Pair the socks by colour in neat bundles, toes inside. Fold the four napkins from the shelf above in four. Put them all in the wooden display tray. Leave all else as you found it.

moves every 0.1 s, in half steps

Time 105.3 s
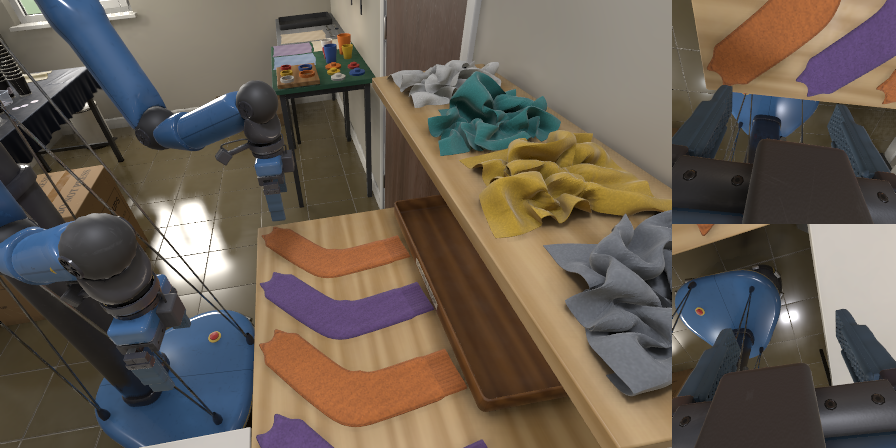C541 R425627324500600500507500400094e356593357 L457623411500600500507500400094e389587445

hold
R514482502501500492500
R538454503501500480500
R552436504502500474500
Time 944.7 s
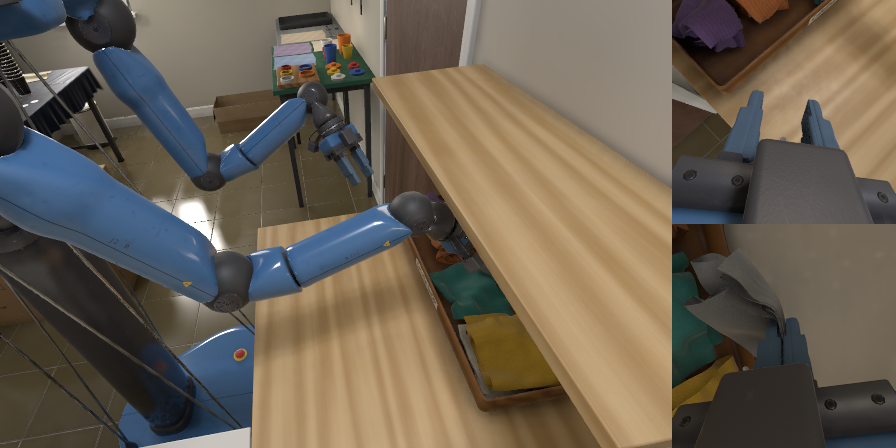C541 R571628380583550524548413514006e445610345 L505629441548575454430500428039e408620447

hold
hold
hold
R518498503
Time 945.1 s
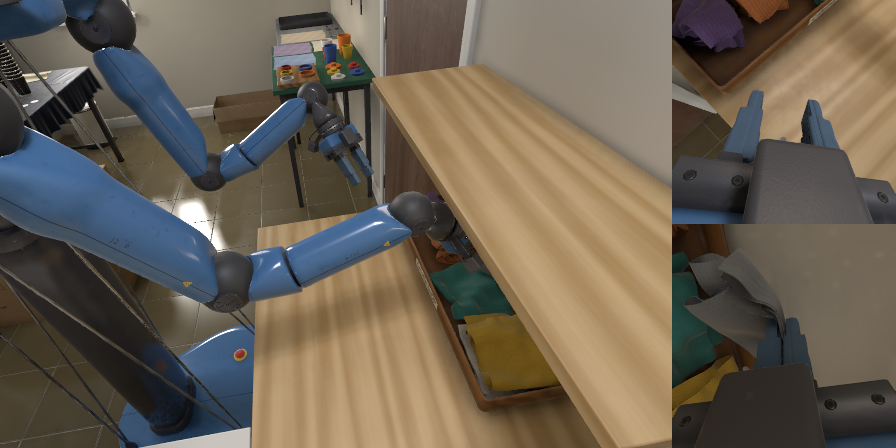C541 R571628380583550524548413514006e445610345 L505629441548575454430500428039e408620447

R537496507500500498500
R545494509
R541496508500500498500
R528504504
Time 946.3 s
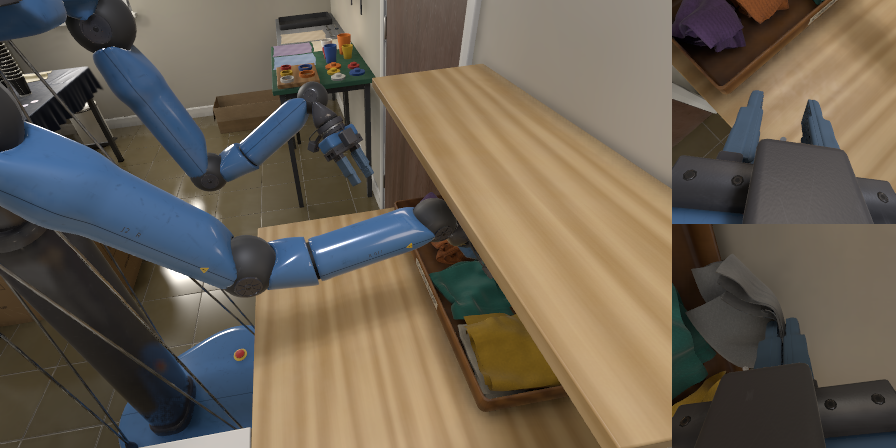C541 R580634382582551524550414514006e454604347 L505629441548575454430500428039e408620447

R474518498497500504500
R470520496499500504500
R470520496499500504500
R474518496499500504500
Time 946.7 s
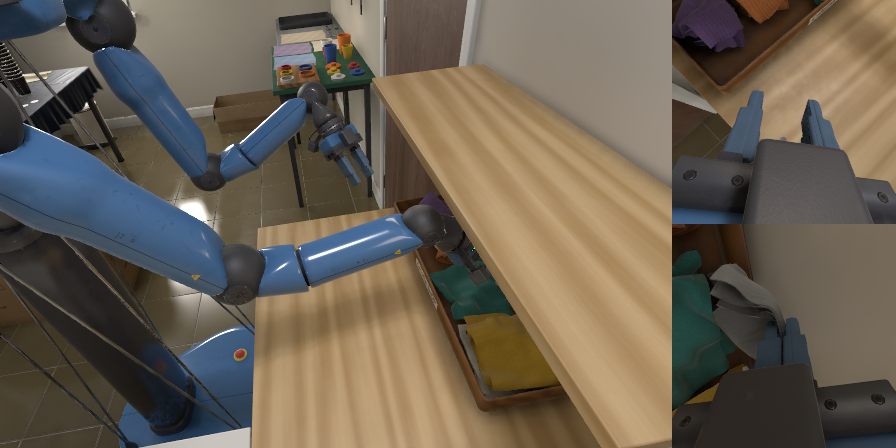C541 R574639381581554523552416515006e449608346 L505629441548575454430500428039e408620447

R478516497499500504500
R478518497
R478516497500500502500
R478516497497500504500
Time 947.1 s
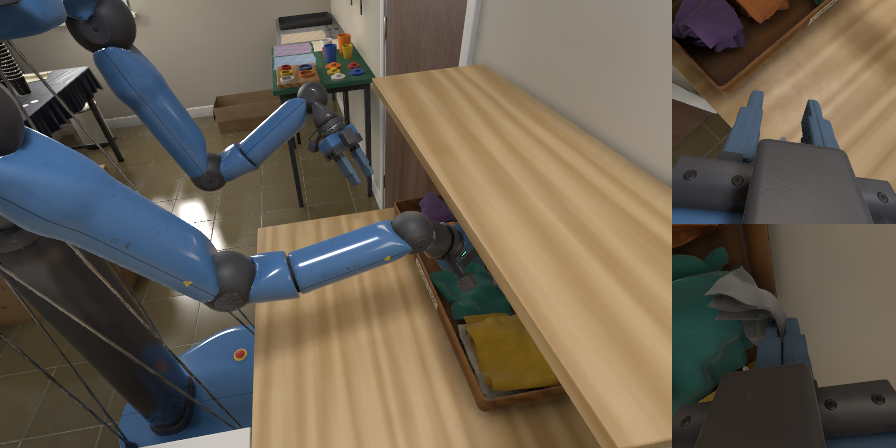C541 R569643381580556523554417515006e445610345 L505629441548575454430500428039e408620447

R478516497
R478516497500500502500
R478518497499500504500
R480516497
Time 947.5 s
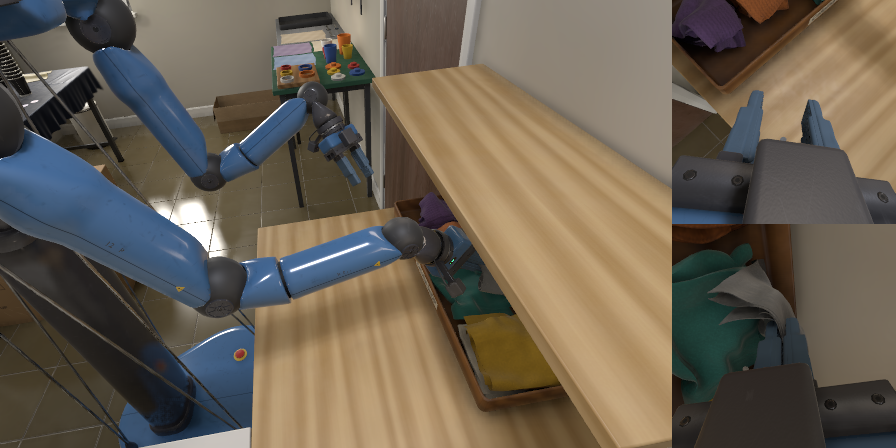C541 R564646380578558522556419516006e441612345 L505629441548575454430500428039e408620447

R480518497499500504500
R480518497
R480516497500500502500
R478518497499500504500
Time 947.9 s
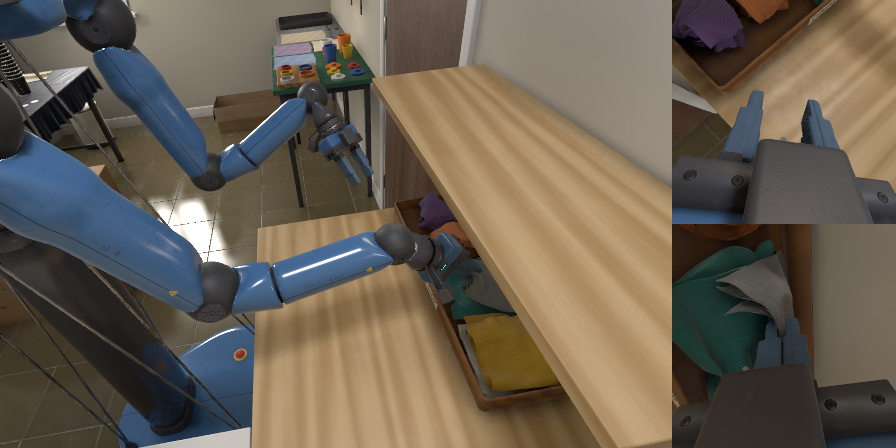C541 R559650379577560522557420516006e437614344 L505629441548575454430500428039e408620447

R476516497
R478516497
R478516497498500502500
hold
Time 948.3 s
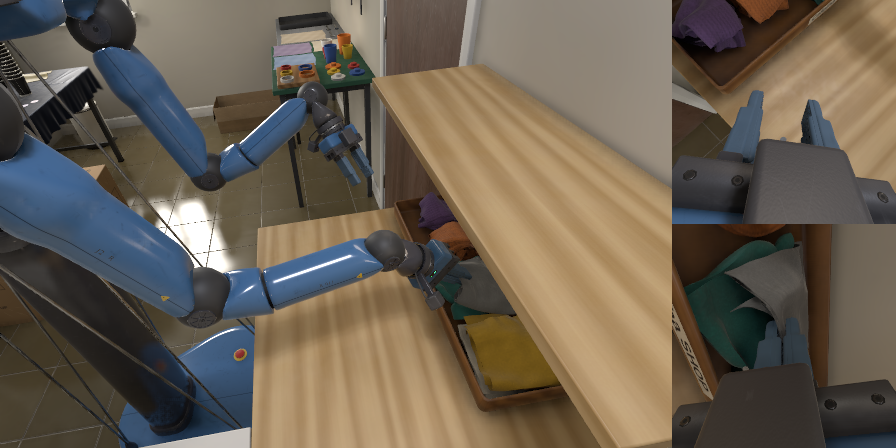C541 R555654379576561522559421517006e433616343 L505629440548575454430500428039e408620447

R496502499
hold
hold
R494508499502500498500
R488514496503500496500
